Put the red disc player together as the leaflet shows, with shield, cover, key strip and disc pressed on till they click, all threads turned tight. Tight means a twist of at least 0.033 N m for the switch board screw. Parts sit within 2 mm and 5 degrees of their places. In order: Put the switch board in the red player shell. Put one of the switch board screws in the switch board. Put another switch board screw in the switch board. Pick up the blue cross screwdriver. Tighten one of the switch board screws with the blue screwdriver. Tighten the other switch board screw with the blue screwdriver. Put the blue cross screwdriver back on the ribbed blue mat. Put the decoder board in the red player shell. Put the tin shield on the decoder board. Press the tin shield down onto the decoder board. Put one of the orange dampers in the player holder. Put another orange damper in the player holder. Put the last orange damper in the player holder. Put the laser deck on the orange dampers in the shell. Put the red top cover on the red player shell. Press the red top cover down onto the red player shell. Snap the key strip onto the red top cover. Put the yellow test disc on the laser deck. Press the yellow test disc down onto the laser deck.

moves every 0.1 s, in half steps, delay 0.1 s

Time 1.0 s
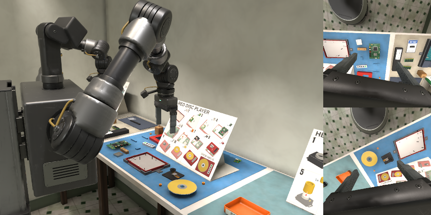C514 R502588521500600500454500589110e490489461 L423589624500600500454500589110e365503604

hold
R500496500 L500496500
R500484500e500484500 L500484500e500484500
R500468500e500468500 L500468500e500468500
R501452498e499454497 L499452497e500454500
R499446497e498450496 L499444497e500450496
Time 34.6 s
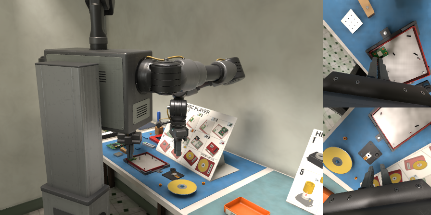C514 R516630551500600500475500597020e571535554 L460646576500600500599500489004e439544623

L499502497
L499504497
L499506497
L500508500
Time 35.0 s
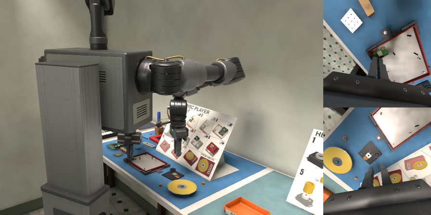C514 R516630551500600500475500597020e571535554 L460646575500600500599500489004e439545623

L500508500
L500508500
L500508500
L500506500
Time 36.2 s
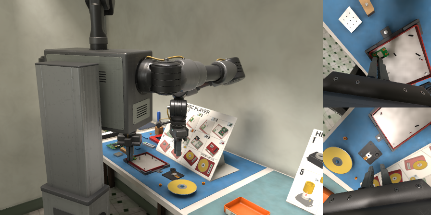C514 R516630551500600500475500597020e571535554 L460648575500600500599500489004e439546623

L500500500500500500509
hold
hold
hold
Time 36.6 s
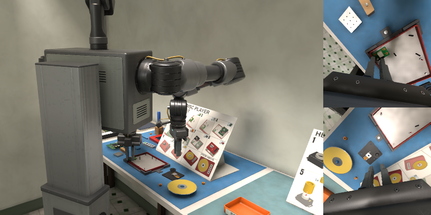C514 R516630551500600500475500597020e571535554 L460648575500600500599500489014e439546623

L500486500
L500466500
L498444508500510500500
L493432519499526502500
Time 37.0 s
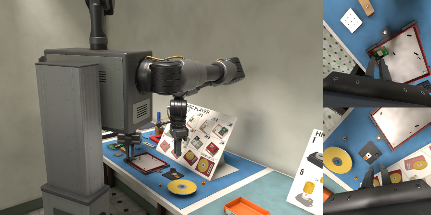C514 R516630551500600500475500597020e571535554 L460645576500600500599500489013e439544623

L489440540499550502500
L483462557500572500500
L480482571498588499500e439466534
L479492576498594499500e435468532
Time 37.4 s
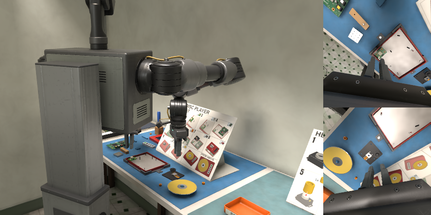C514 R516630551500600500475500597020e571535554 L458634582500600500592500460013e433533628

L478500578500596500500e437476529
L478506575500596500500
L482516568500588500500
L485528558500574500500
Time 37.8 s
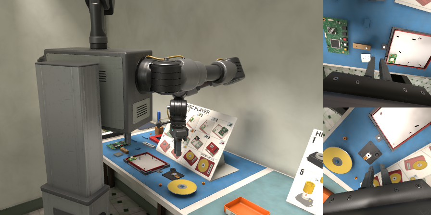C514 R516630551500600500475500597020e571535554 L454634599500600500543500410013e418528635

Re500500500 L490538538500550500500e468540512
L493544519e477552508
L498536503500508500500e493544500
Le497520501
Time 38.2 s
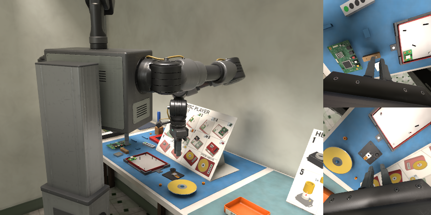C514 R516630551500600500475500597020e571535554 L452642606500600499515499401013e414536636

hold
hold
hold
L500510500
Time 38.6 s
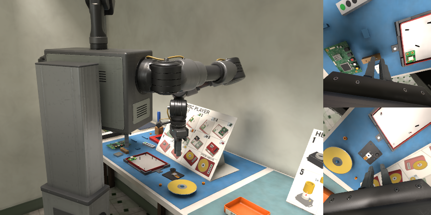C514 R516630551500600500475500597020e571535554 L452643605500600500515500401013e414536636

L500518500
L500522500
L499518502
L498516499
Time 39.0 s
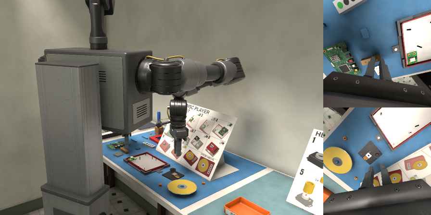C514 R516630551500600500475500597020e571535554 L452646606500600500515500401013e414539636

L498514499
hold
hold
hold
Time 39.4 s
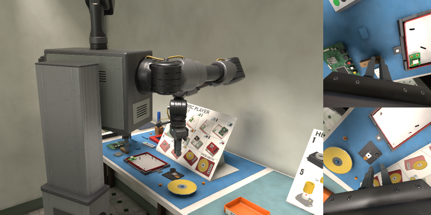C514 R516630551500600500475500597020e571535554 L452648605500600500515500401013e414541636

L500500500502500501487
hold
L500500500500500500500
hold
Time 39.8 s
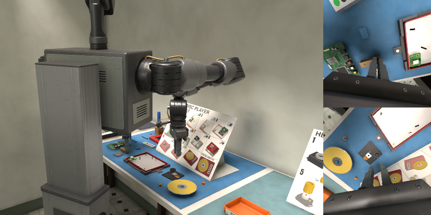C514 R516630551500600500475500597020e571535554 L452648606499600500515500401004e414541636

hold
hold
L500480500
L501458498
L508436486500504500500
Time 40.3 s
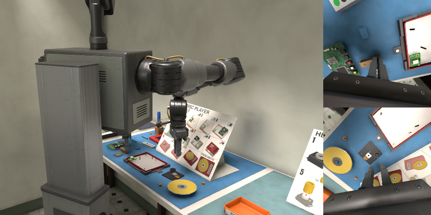C514 R516630551500600500475500597020e571535554 L452646606500600500515500401004e414538636

L519430467500510500500
L537444440500518500500
L550470418500524500500e590478464
L556496407500528500500
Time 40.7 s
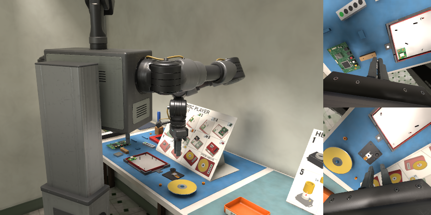C514 R516630551500600500475500597020e571535554 L455635600500600500509500400004e419531635

L555514412500528500500
L542536432500520500500
L524550458500512500500
L508554482
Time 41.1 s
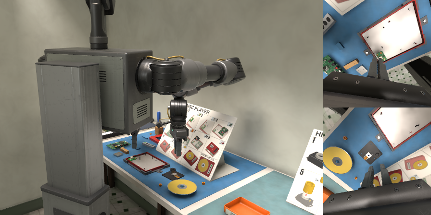C514 R517630551500600500475500597020e571535554 L466638582499600501490500400004e438537624

L503546495
L500528500
hold
hold
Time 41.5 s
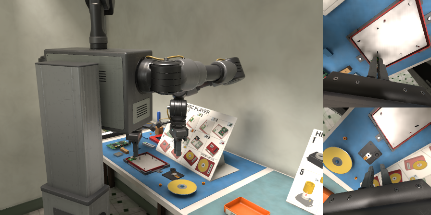C514 R516630552500600500475500597020e571535554 L466646581500600500489500401004e439542623

hold
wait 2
L500502500
L500504500
L500508500
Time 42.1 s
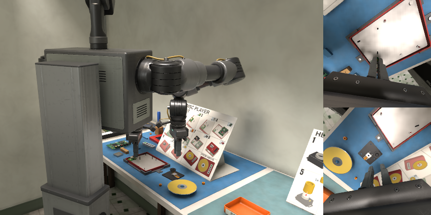C514 R516630551500600500475500597020e571535554 L466646581500600500489500401004e439543623

L500510500500502500500
L500512500
L498512499
L500500500
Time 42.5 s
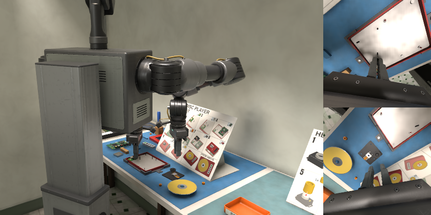C514 R516630551500600500475500597020e571535554 L466648581500600500488500401004e439544623

hold
L500500500
hold
hold
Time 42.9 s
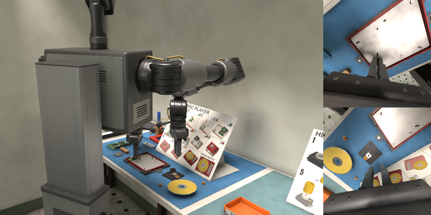C514 R516630551500600500475500597020e571535554 L467648581500600500488500401004e439544623

hold
L498498499
L497496501
hold
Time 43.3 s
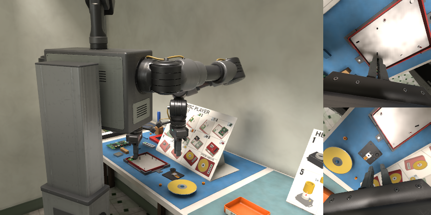C514 R516630551500600500475500597020e571535554 L466647581500600500488500401004e439543623

hold
L500502500
L500506500
L500508500
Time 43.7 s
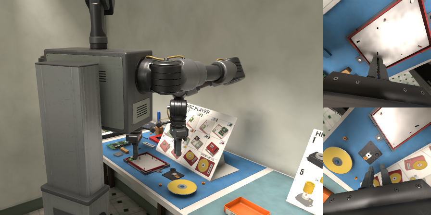C514 R516630551500600500475500597020e571535554 L466648581500600500488500401004e439544623

hold
hold
hold
L500502500500500500510
L500502500500500500509
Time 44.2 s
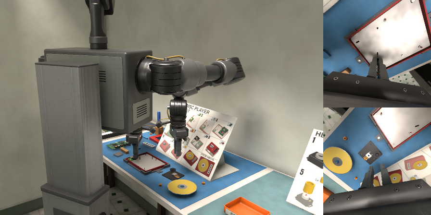C514 R516630551500600500475500597020e571535554 L466648581500600500488500401004e439544623

hold
hold
L498498499
L498486499
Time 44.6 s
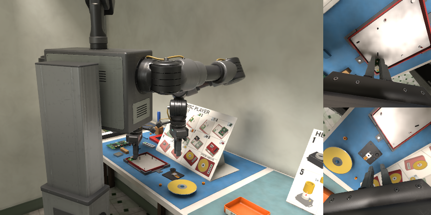C514 R516630551500600500475500597020e571535554 L466648581500600500488500401013e439544623

L500472500
L500458500
L501452498
L500458500
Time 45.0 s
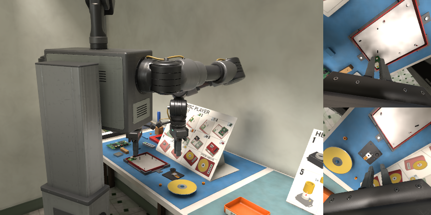C514 R516630551500600500475500597020e571535554 L466641581500600500488500401013e439538624

L500470500
hold
hold
hold
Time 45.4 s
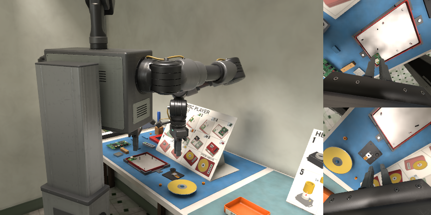C514 R516630551500600500475500597020e571535554 L466637581500600500488500401013e438535624

B500500498
B499500489
B498500474
L501498498 B497500458
R503500495 B496500445
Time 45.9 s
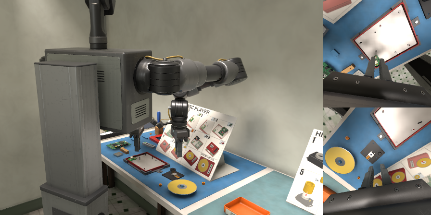C514 R519630546500600499482501598020e574535544 L471637578500600500482500402013e446535623

L504498498 B495500435
L502500497 B494500428
B494500426
B494500429
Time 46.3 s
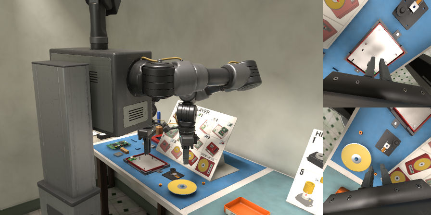C514 R525630526500600500501500600020e579535514 L485637567500600500463500407013e469535617

B495500436
B496500445
L499500502 B497500459
B498500475
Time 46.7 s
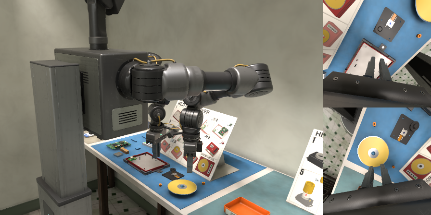C514 R527630509500600500518500598020e578535489 L494637557500600500448500415013e486535608

R498500503 L498500503
hold
R500500504 L498500503
hold
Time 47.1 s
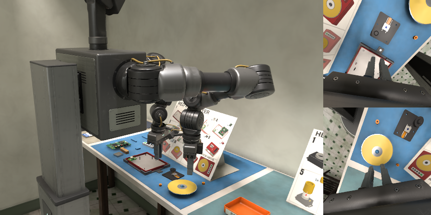C514 R527630508500600500519500598020e577535487 L494637556500600500447500415013e488535607

hold
hold
hold
hold
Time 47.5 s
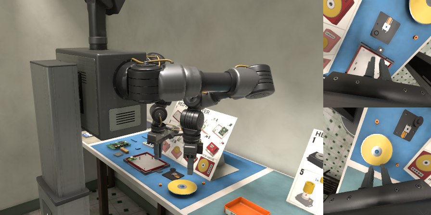C514 R527630508500600500519500598020e577535487 L494637556500600500447500415013e488535607

L495494520500494500527
L489488542500488500500
L483480573500480500500
L478476594500474500500
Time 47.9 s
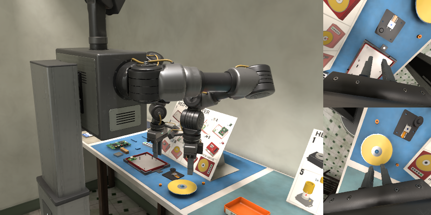C514 R527630508500600500519500598020e577535487 L493635564500600500453500412040e483533614

L475472608500470500500
L474472612500468500500
L474470612500468500500e410460580
L475470611500468500500
